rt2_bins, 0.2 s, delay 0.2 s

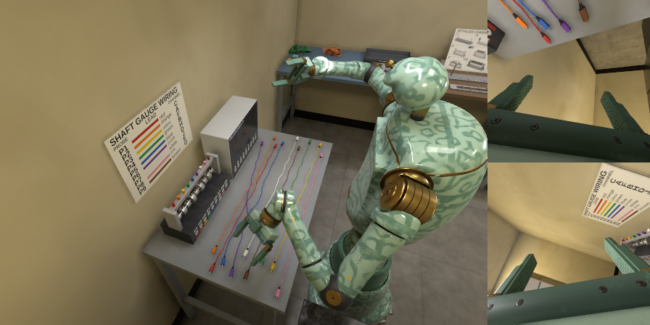R 498 -201 539, 59 79 14, 48 -20 -86, 110. L 449 371 194, 45 55 -71, -77 64 1, 110. Base. Camera 249 782 1014, 30 -67 -68, -93 -36 -5

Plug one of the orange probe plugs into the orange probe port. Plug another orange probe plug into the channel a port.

0 147 119 108 192 176 115 0 128 128 128 128 128 128 0 128 128 128
